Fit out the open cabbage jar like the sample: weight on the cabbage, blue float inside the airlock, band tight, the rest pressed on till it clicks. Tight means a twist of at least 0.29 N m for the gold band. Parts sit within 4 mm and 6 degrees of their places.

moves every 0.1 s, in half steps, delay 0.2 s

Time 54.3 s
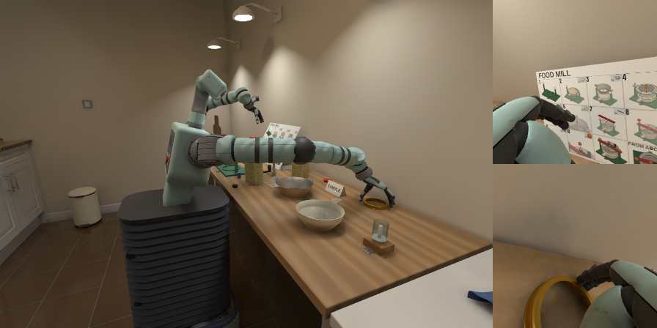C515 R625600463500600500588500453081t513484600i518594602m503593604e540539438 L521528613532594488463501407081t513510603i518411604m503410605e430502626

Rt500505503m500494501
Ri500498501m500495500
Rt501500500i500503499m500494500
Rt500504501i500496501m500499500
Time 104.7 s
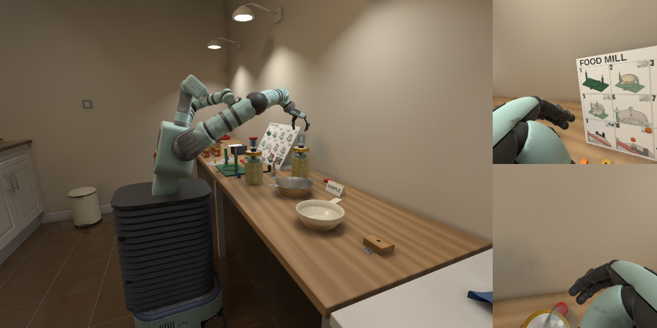C515 R567531561510595530590504456051t512507605i518570606m503570606e505498492 L496528646532594488463500407081t513510603i518411604m503410605e405502658

R407464526501492498500t500503500i500495500m500495500
R402476522503494499500t500503500i500495500m500496500
R400486517503494499500t500503500i500497500
R398496511500494500500t500500499
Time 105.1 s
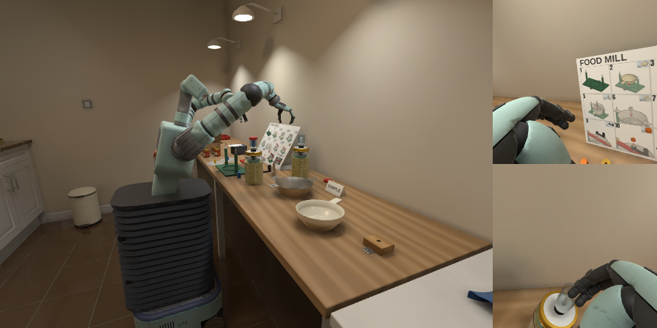C515 R547524568510594531592503461041t513511605i518565606m504565606e499490491 L496528646532594488463500407081t513510603i518411604m503410605e405502658

R397502509500494500500t500505499i500496499m500498499
R395508508502494501500t500502500i500499500m500500499
R397514507502494501500t500504500i500498500m500499500
R399520503500494500500t500501500i500502500m500501500e495496511
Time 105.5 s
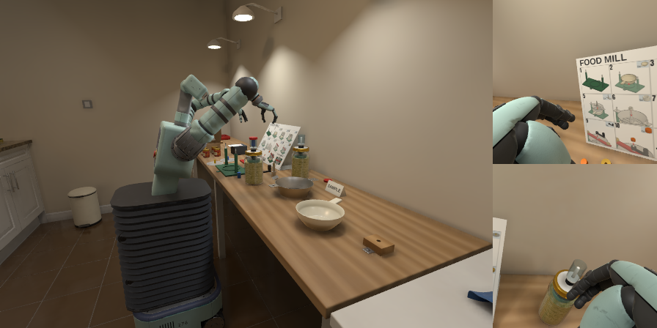C515 R524524570510594533594502465035t513515604i518562605m504563605e495484489 L496528646532594488463500407081t513510603i518411604m503410605e405502658

R402528502497494501500e498498516
R404538501497494501500t500499500
R409548499497492501500
R417558496497492501500
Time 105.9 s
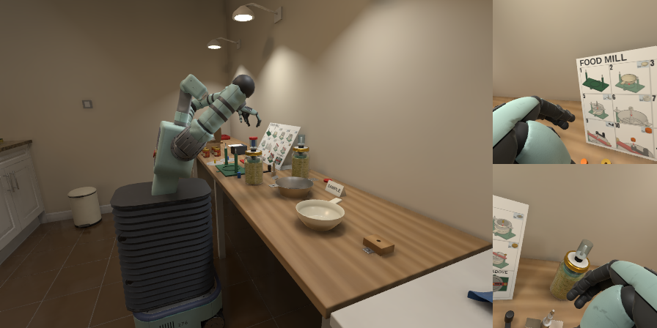C515 R503531572510594532595501469035t513516604i518563605m504564605e493483492 L496528646532594488463500407081t513510603i518411604m503410605e405502658

R435572490497494503500
R450584486497494503500
R463592485497494501500
R473594482495494502500
